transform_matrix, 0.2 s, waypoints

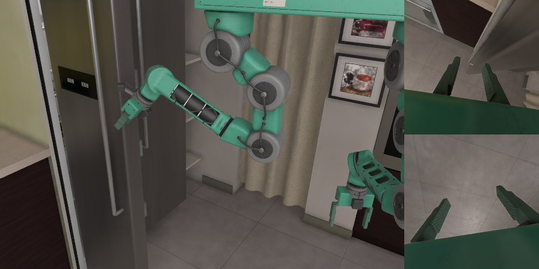R 166 -194 870, -1 -1 -100, 27 -96 1, 104. L 13 606 1178, 3 66 -75, 100 -4 0, 47. Base. Camera -930 -46 1683, 84 31 -44, 36 -93 2
right matrix: 0.964 0.267 -0.009 0.166 0.267 -0.964 -0.013 -0.194 -0.012 0.010 -1.000 0.870; gripper: 0.104
left matrix: 0.031 0.999 0.029 0.013 0.754 -0.043 0.656 0.606 0.656 0.002 -0.755 1.178; gripper: 0.047
base: 0.000 0.000 0.000

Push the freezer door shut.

left matrix: -0.002 1.000 -0.006 0.007 0.687 0.006 0.727 0.619 0.727 -0.002 -0.687 1.195
